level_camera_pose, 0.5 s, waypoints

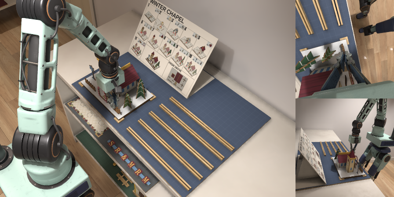R -143 1021 820, 0 100 0, -75 0 -66, 3. Base. Camera 1914, 0 77 64, 100 0 0
R464755455500600500425500434003 B500500500

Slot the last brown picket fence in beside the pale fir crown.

R464758455500600500425500434000
